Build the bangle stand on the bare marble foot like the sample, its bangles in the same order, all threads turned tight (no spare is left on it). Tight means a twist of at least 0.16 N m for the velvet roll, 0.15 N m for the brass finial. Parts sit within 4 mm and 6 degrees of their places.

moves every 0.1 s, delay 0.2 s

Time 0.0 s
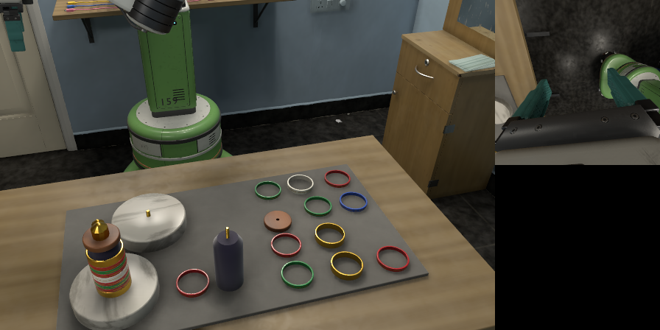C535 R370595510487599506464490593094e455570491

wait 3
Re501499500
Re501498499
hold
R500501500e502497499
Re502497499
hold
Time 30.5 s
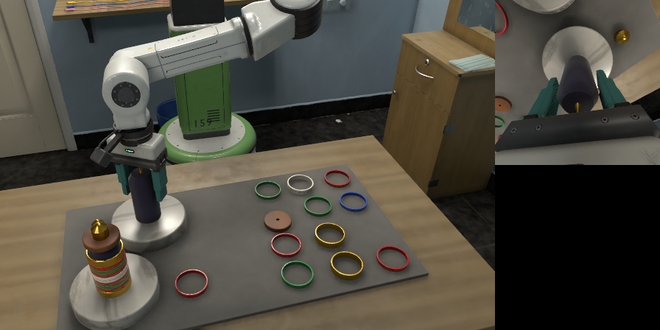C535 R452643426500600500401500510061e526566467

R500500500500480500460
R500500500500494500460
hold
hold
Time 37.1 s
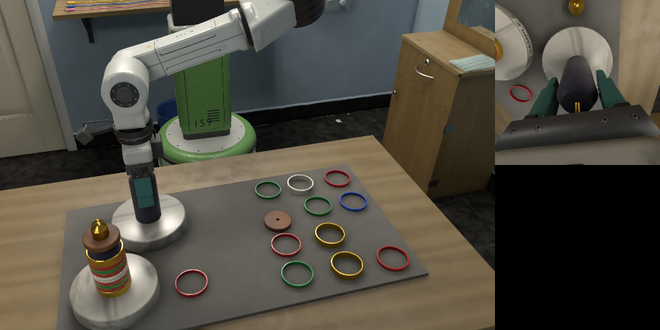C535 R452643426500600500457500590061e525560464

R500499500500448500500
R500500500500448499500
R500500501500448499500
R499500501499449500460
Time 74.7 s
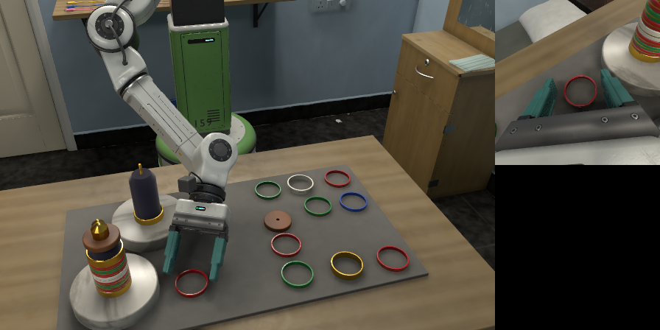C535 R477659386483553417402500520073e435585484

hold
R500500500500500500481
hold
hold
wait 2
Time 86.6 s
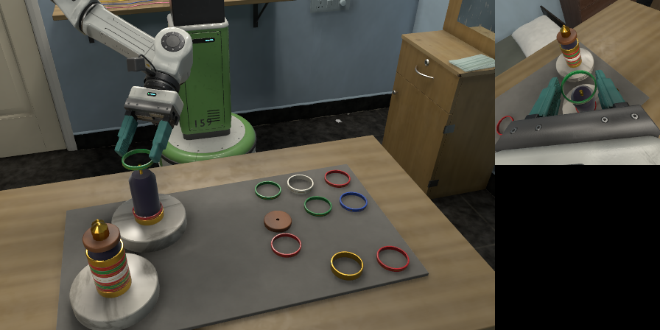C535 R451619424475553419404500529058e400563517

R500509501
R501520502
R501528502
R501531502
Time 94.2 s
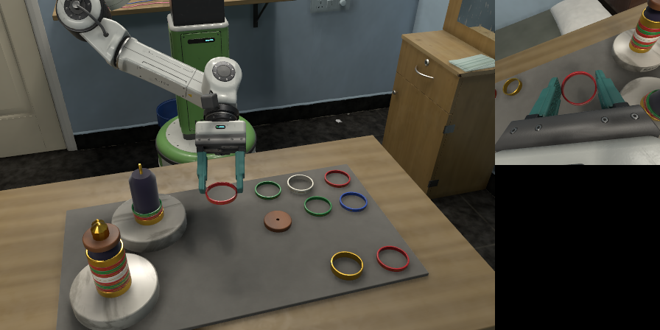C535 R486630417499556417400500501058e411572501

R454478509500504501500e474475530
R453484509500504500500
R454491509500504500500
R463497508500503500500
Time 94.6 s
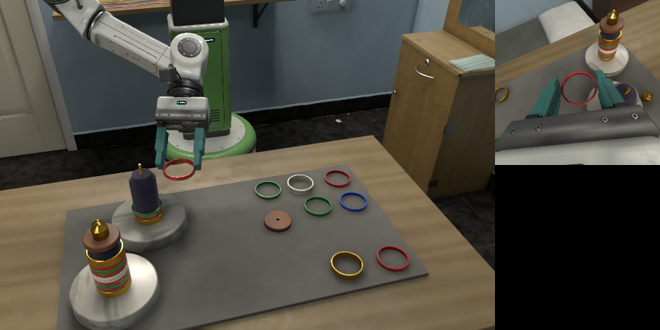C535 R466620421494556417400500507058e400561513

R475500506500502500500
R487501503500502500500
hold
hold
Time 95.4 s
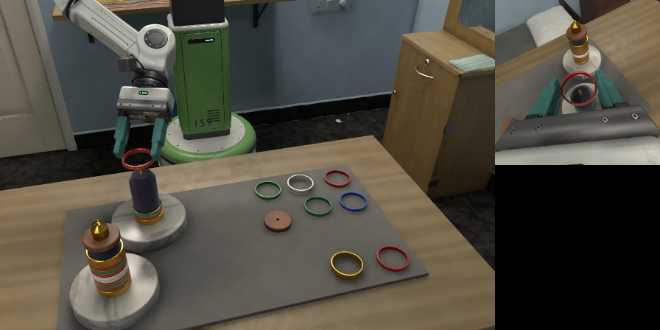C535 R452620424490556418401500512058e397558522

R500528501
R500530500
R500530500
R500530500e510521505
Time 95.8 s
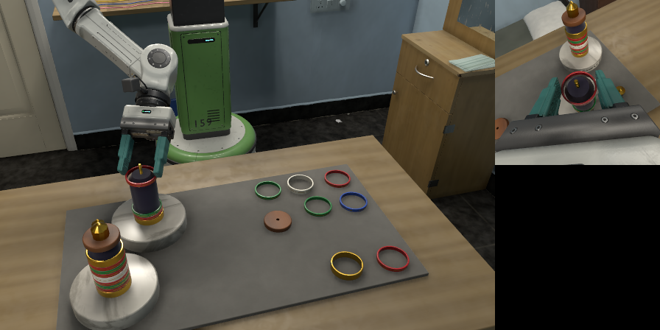C535 R452630424490556417401500512058e399563523

R501529501
R500523501
R500515501500500500515
R500507500
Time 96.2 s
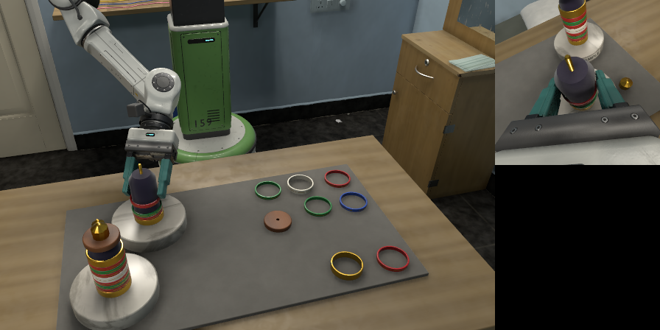C535 R452644424490556417401500512058e404574524

hold
hold
hold
hold
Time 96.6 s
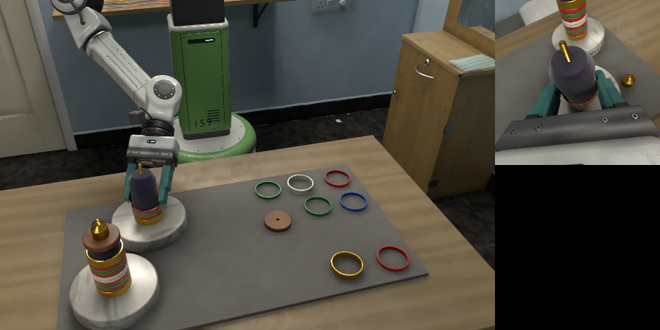C535 R452646424490556417401500512063e405575524

hold
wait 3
R500490504
R501479509
R503467515
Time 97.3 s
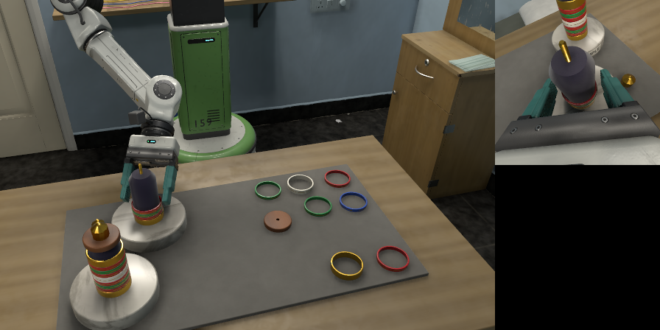C535 R452646424490556418401500512073e404574525

R508461518
R520464520500501500500
R533471520501503500500e504507494
R542479518501504500500e514522487
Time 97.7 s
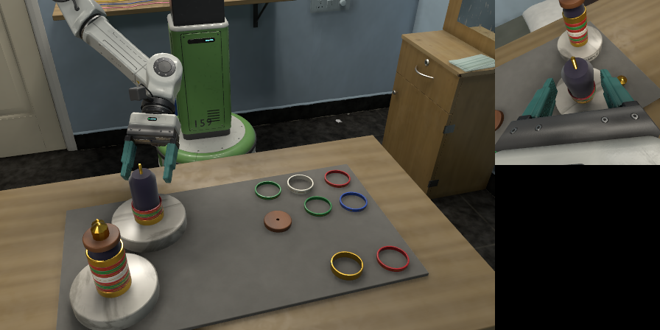C535 R454631431490556417401500512073e399566527

R546486517501504500500e521530481
R548492516501504500500e528536479
R549497517501504500500e535541480
R549504517501504500500e541543483
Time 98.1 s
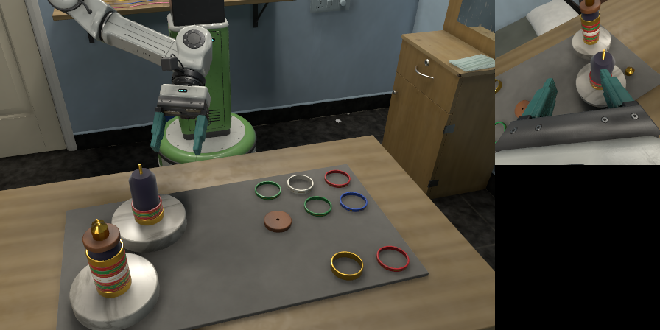C535 R473623439486557419401500517073e408578519

R548511517501504500500e544542486
R545517516500504500500e546538491
R544522515500504500500e546535496
R543525515501503500500e546532500
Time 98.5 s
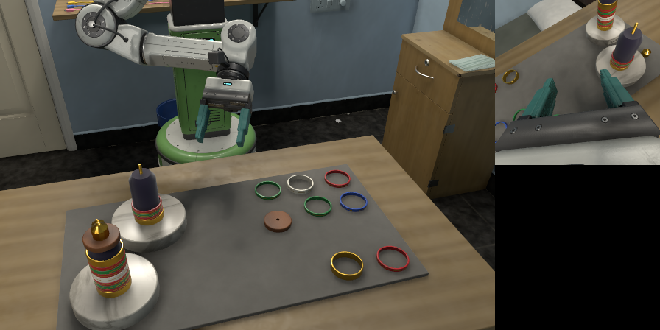C535 R493626446481558421403500523073e426596513

R542526515501503499500e545529504
R542526515501503499500e546525507
R542526515501503500500e547522510
R541526515501503500500e547520513
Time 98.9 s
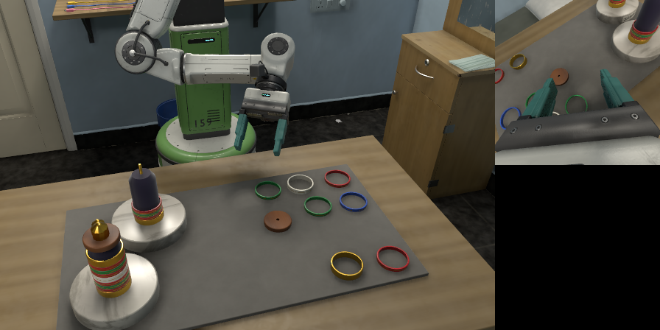C535 R510635451478559422404500527073e441606513

R539524514501503499500
R531519511501502499500
R521513508500502500500
R511506504500501500500
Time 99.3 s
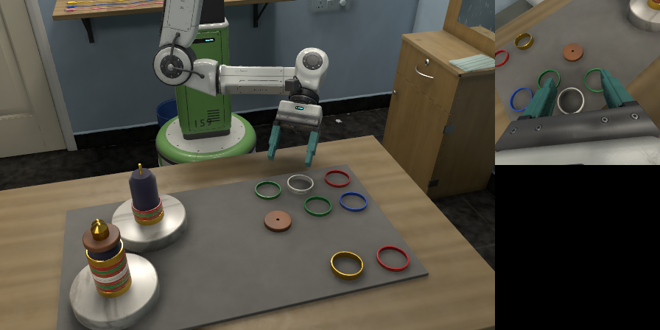C535 R529647458474560425405500533073e464615520

hold
hold
R498510495
R496520490
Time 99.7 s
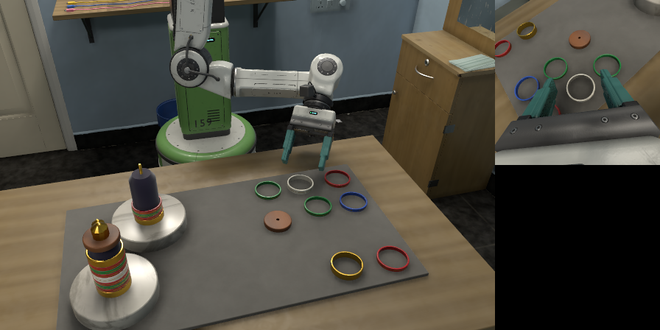C535 R533650459473560425406500534073e468616521

R496524491e499500501
R498522495
R500514498
hold
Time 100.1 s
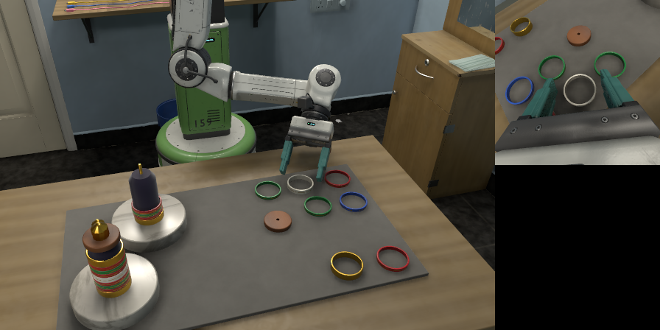C535 R532658456473560425406500534073e468616521

hold
R500500500500500500481
hold
hold
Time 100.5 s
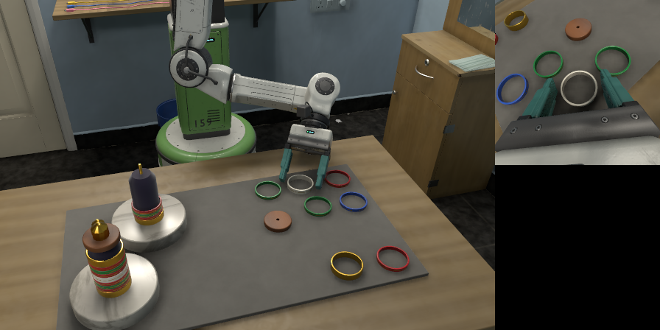C535 R532661456473560425406500534073e468616521

hold
hold
hold
hold
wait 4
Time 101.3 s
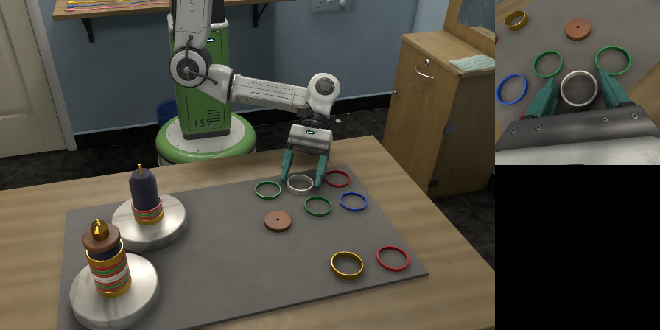C535 R532661456473560425406500534059e468616521

hold
R500499500500500500495
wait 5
R499490500
R496479499
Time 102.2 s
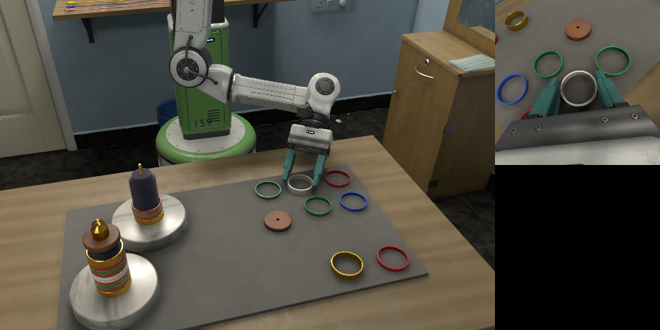C535 R532660456473560425406500534058e468616521

R485471494
R472468488e470491489
R462470484500499500500e461487488
R457475483e457484489
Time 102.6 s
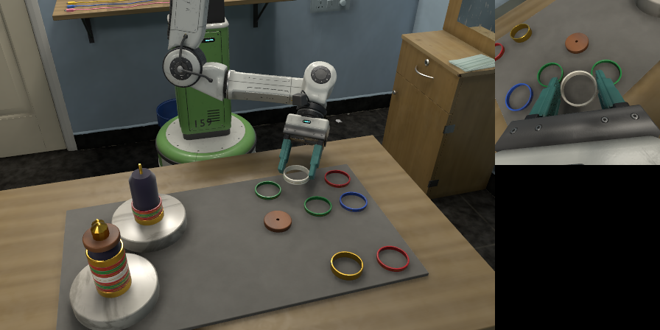C535 R528651454473560425406500534058e464615519

R455477482e456481491
R455477482500499500500e458479494
R455477481e458478497
R455477481e460476499
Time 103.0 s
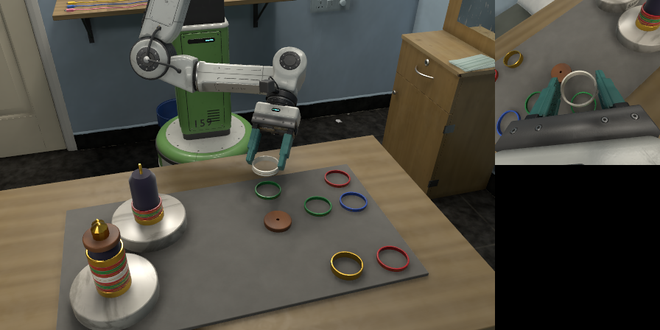C535 R507639446475561425405500532058e442606514

R456477482e462475502
R455477482e463473505
R455477482500499500500e464472507
R455477482e465471508
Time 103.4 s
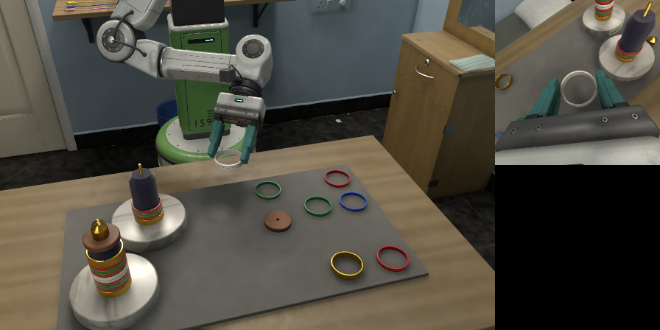C535 R487629438475561424405500531058e425595515

R455479481e467470510
R454481481499499501500e470469512
R454486481e472470514
R455492482500499500500e477473515
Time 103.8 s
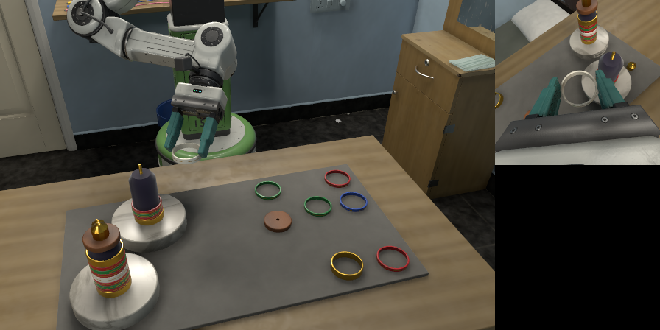C535 R468620430476560424405500530058e411582520

R464498486e484480513
R475501490e490488509
R487501495
hold
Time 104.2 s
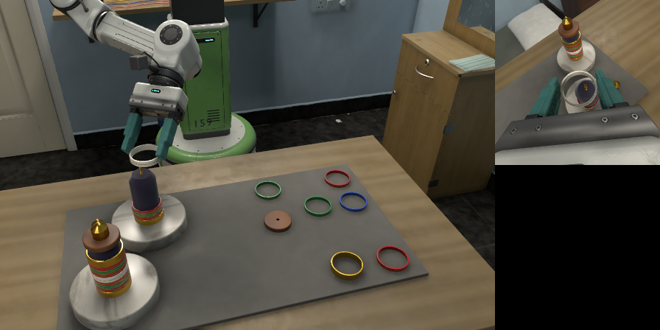C535 R452619424477560424404500529058e404573525

hold
hold
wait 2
R500508500
R500517500
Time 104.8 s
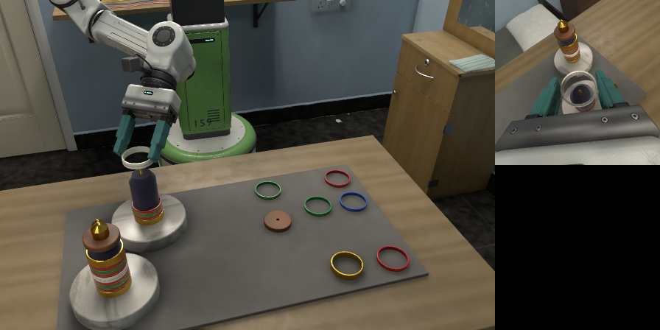C535 R451619424477560424404500529058e403573525

R500524500
R500527500
R500529500
R500529500
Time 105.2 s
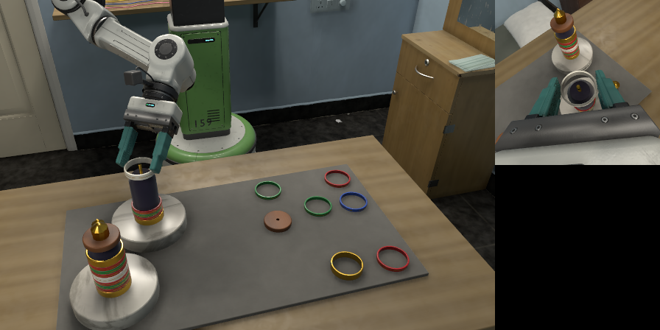C535 R451628424477560424404500529058e406577526

R501528501e509514504
R500526501e509513504
R500521500e507509503
R500514500500499500515e505506501
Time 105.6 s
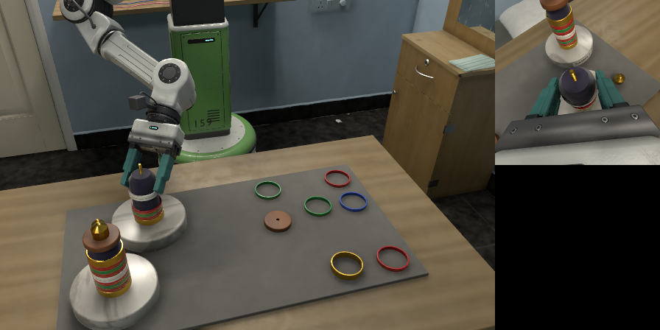C535 R451640424477560424404500529058e409583527

R500507500
hold
hold
hold
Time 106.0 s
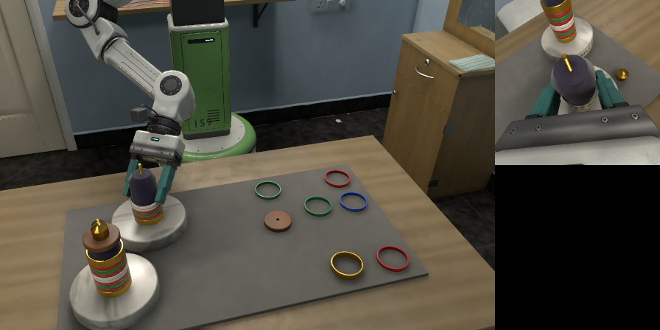C535 R451644424477560423404500529062e410584528

hold
hold
hold
R502491507
R504482514
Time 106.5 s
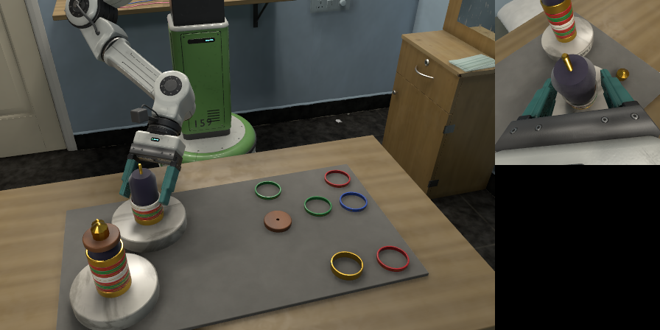C535 R451644424477560424404500529073e410584528

R508472523
R514467527
R529472520500497500500e500500501
R542483508499495500500e510511488
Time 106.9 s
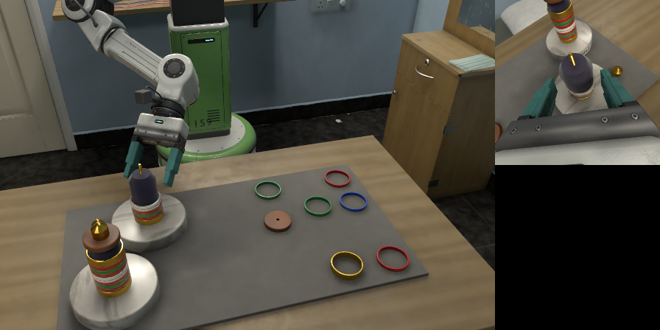C535 R455634433477560423404500528073e407580532

R550496496499493500500e519519477
R552505489499493501500e525523471
R552510485498493501500e529523470
R553510484498493500500e530521472
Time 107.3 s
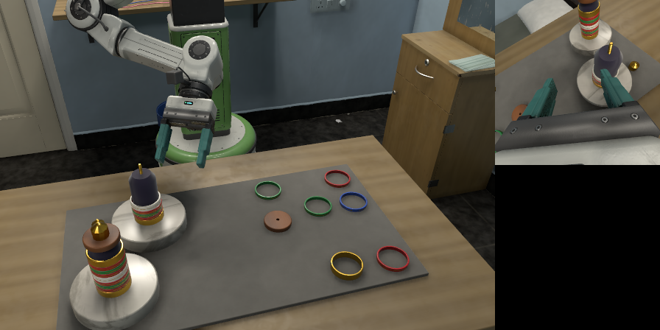C535 R475631432484559421402500520073e414587523

R553510484499492500500e531519474
R552510485499492500500e532518475
R552510485498492500500e533516477
R552510485498492500500e534515478
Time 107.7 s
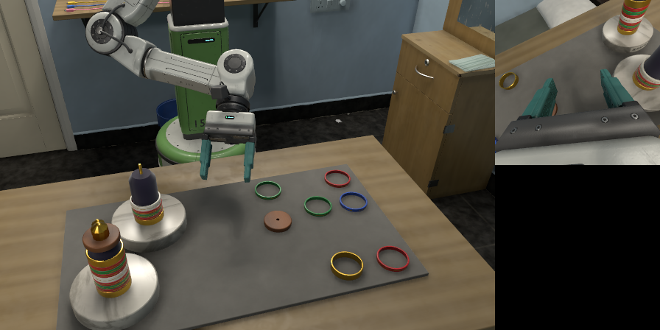C535 R497635425493558419400500509073e428596511

R552510485499492499500e535513479
R552510485499493499500
R552509485498493500500
R552509485498492500500
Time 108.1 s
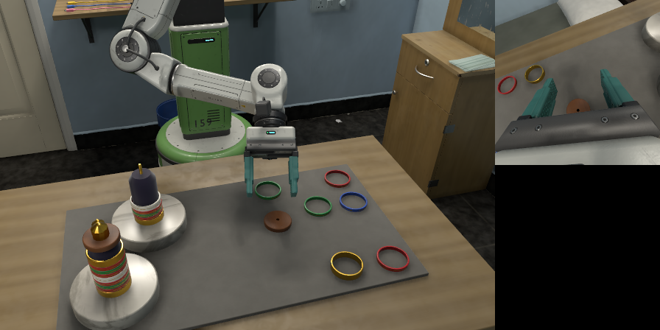C535 R517639419501556417400500499073e439601504

R552509485498492499500
R552510485498492499500
R552510485498492500500
R552509485499492500500
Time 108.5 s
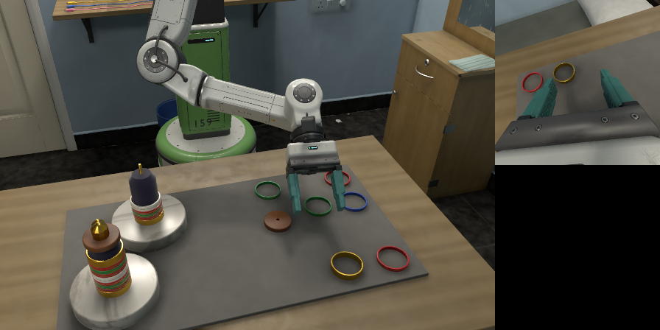C535 R542644411511554417401500487073e459603493

R552509485499492499500
R549508485498492499500
R538505488498494499500
R526503492499496499500
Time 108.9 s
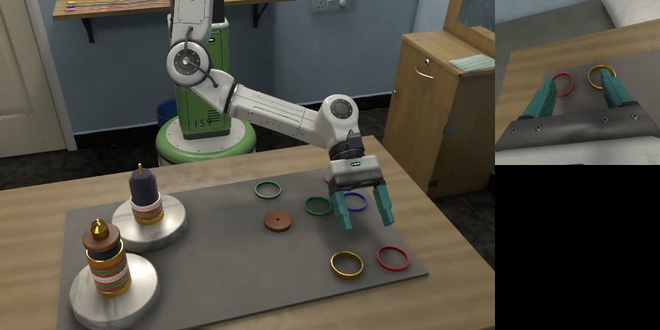C535 R561648406519553417403500477073e472602486

R513501495
hold
hold
R500499500
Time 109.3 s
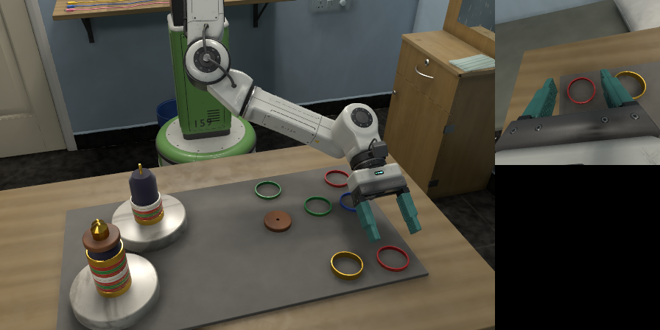C535 R571650403523552418404500473073e482599481

R501501499
R501510495
R502519491
R502523492
R501522495
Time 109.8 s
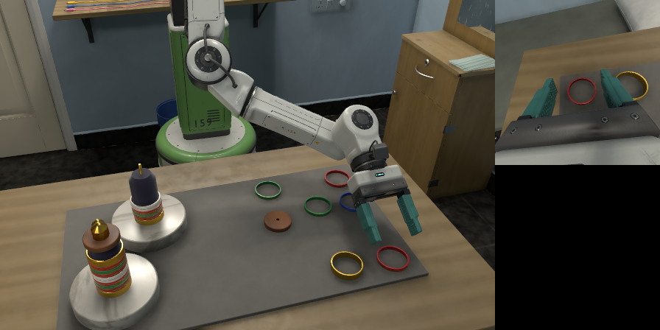C535 R571653401523552418404500473073e485599481

R500514499
hold
hold
R499500500500500500481
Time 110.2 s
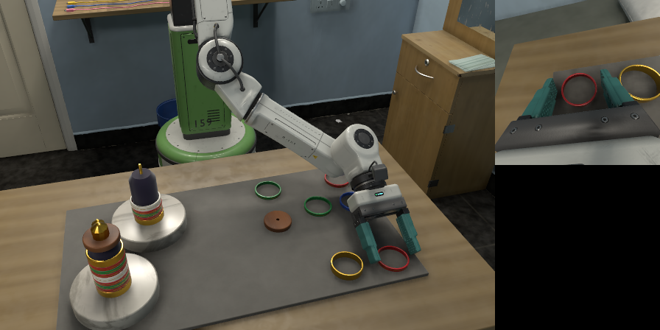C535 R572660399523551417404500473073e488599482

hold
hold
hold
hold
hold
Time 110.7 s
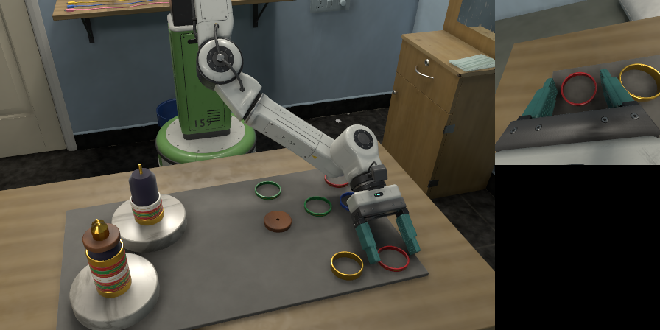C535 R572660399523551418404500473065e488599482

hold
R500499500500500500493
R500499500500500500504
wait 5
R499488500
R495477501
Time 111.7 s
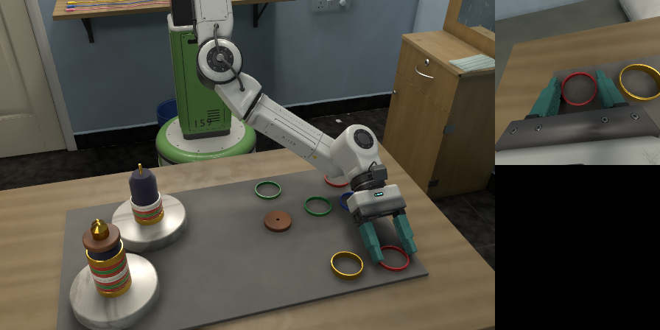C535 R572660399523551418404500473059e488599482

R480471504500501500500
R464472507500503500500
R452476509500504500500
R447480510500504500500e453505517
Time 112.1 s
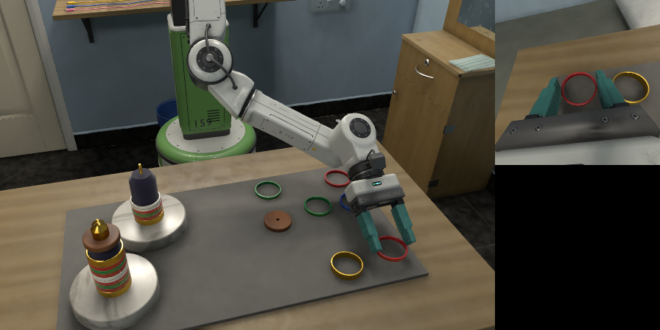C535 R566651401523552417404500474059e476600483

R446482510500505500500
R446482510500505500500
R446483510500505500500
R445483510500504500500
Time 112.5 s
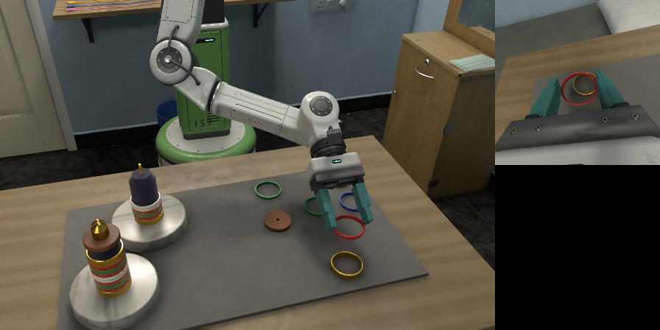C535 R544642405518552416402500480059e456602492

R445483510500504501500
R445483510500505501500
R445483510500505500500
R445483509500505500500
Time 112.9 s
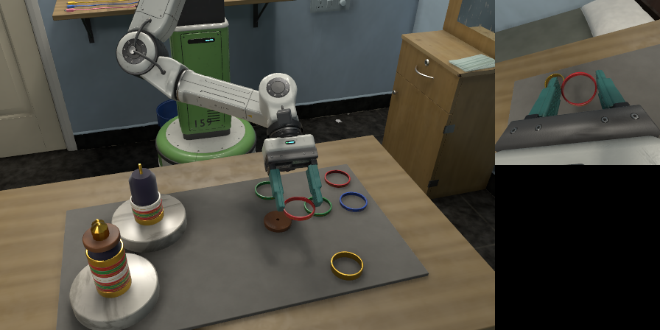C535 R521635410513552415401500485059e438598500

R445482509500504500500e461481524
R446482510500504500500e463480526
R445483511500505501500e465478527
R446483510500505501500e467476528
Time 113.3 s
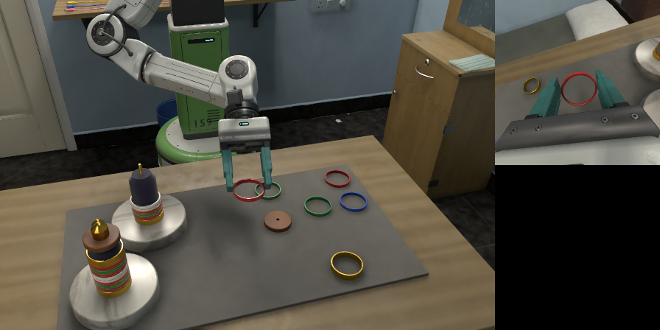C535 R497627415507552415400501492059e421590511

R446484510500504500500e468474530
R446485510500504500500e471474532
R445490511500504500500e475476535
R447494510500504500500e480478535
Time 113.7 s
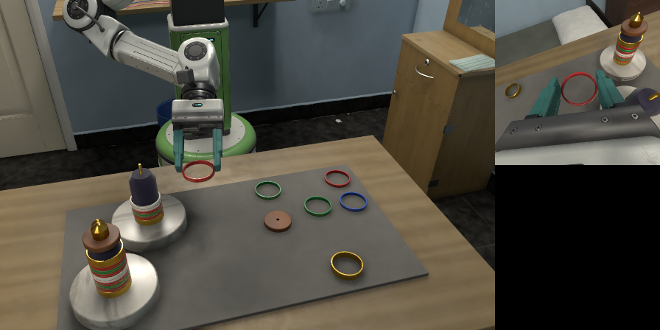C535 R474620419501552414400500498059e407579524

R458499508500504500500
R471501506
R485502503
hold
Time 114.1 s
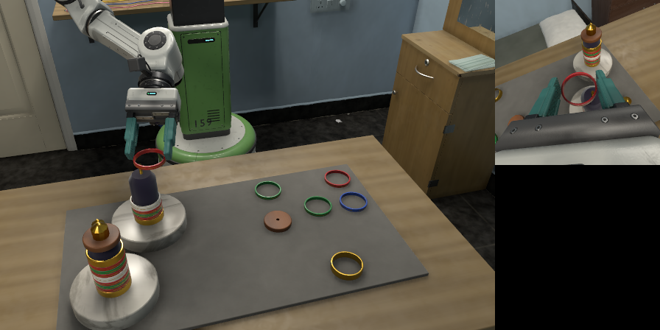C535 R455618424497552414400500504059e401572536

R500500500
hold
R500501500
R500510500
R500520500
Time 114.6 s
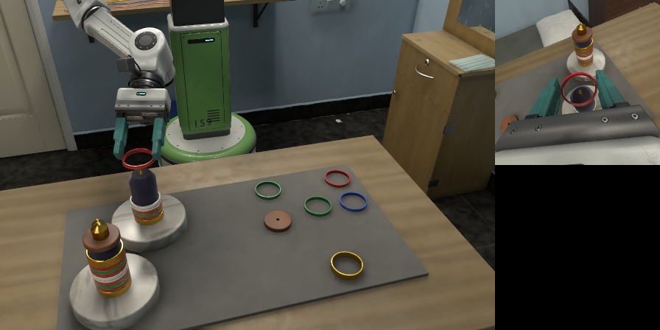C535 R452619424496552414400500504059e401571537

R500527500
R500530500
R500532501
R500531501e515521507
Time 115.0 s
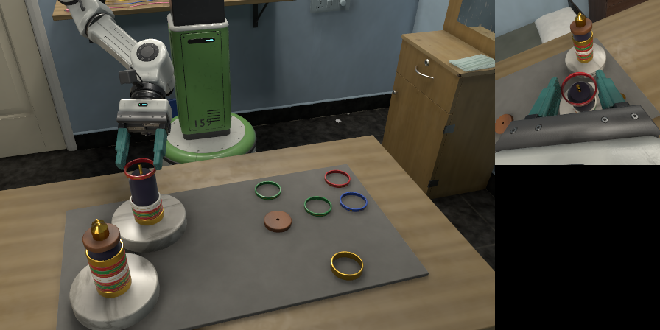C535 R452628424496552414400500504059e405578538

R500524500
R500517500500500500514
hold
R501502501
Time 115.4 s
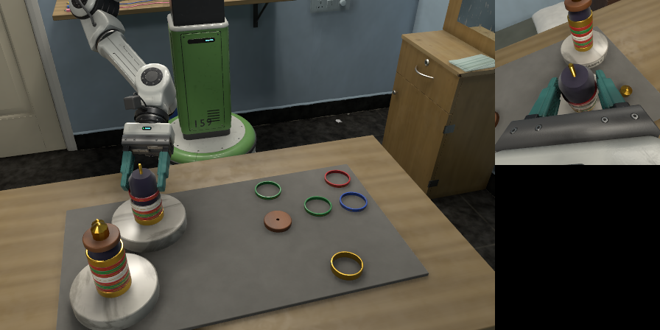C535 R452640424496552414400500504059e410585541

hold
R500500500
hold
hold
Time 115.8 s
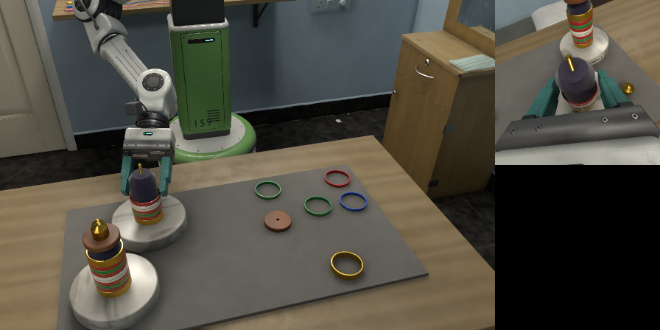C535 R452641424496552414400500504073e410585541

hold
R500489504
R501478510
R504465516
R512459518500498500500e485477506
